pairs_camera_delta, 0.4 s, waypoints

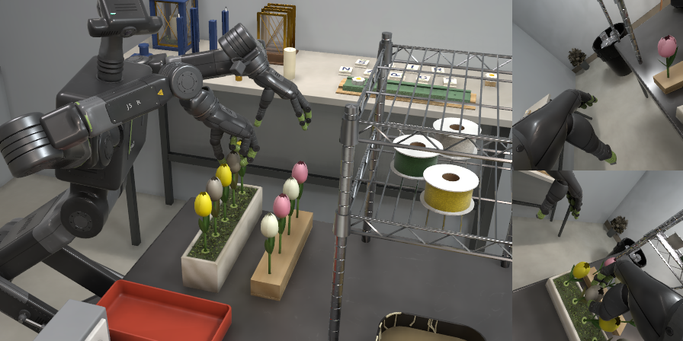R -48 -23 1377, 0 87 49, 97 -12 21, 25, tips 15 26 124, 24 65 126, 6 66 125, -10 43 56, -22 42 51. L 61 -114 1582, 2 88 48, -99 -6 16, 96, tips 15 12 123, 21 -106 124, 4 -106 125, -13 -107 122, -28 -104 102. Camera 840, 0 -87 -49

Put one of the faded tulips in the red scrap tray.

R: position x=+0 y=-1 z=-1 grip=-15 thumb thumb_x=+3 thumb_y=+22 thumb_z=-7 index index_x=-3 index_y=-14 index_z=-5 middle middle_x=+0 middle_y=-8 middle_z=-3 ring ring_x=+0 ring_y=+0 ring_z=+0 little little_x=+1 little_y=-1 little_z=+0 | L: position x=-74 y=+15 z=-5 rotation rx=-4.5 ry=+26.5 rz=+4.4
